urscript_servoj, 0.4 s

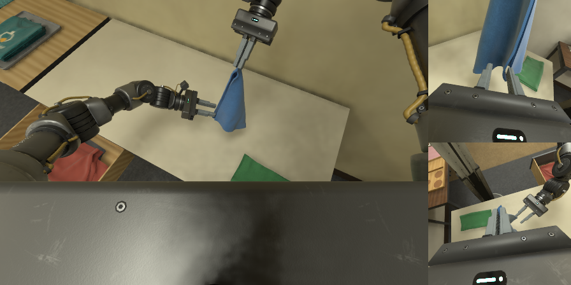R joints 105 2 -133 58 -61 83 0, 529 -71 609, -64 38 -67, 52 85 -1, 4. L joints 49 22 -76 62 -37 36 27, 536 6 365, -5 -95 -31, -100 6 0, 32. Torso joints 944. Base. Head 0 66. Camera 110 0 996, 41 0 -91, 0 -100 0
servoj([1.8392, 0.0404, -2.3217, 1.0050, -1.0606, 1.4465, -0.0027]) # right
rq_move(245) # right
servoj([0.8632, 0.3788, -1.3222, 1.0771, -0.6486, 0.6204, 0.4779]) # left
rq_move(182) # left
set_torso([0.944])
set_base([0.000, 0.000, 0.0000])
set_head([-0.0004, 1.1511])

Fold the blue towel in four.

servoj([1.8396, 0.0402, -2.3208, 1.0056, -1.0613, 1.4460, -0.0024]) # right
rq_move(239) # right
servoj([0.8636, 0.3571, -1.3266, 1.0560, -0.6441, 0.6206, 0.4751]) # left
rq_move(202) # left
set_base([0.000, 0.000, 0.0002])
set_head([0.0015, 1.1497])
